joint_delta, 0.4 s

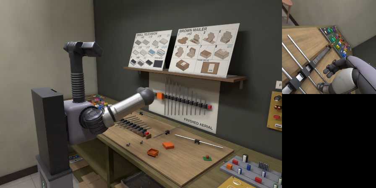R joints 112 18 71 84 -39 -46 -45, 478 135 125, 0 10 -99, -4 99 10, 22, tips 13 21 105, 19 55 105, 5 56 105, -9 34 55. Torso joints 680. Base. Camera -330 -981 572, 62 75 -22, 77 -63 0

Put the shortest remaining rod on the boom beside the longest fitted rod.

R476624500422529343336499t500502499i500499500m500500500r500500500 B500500500
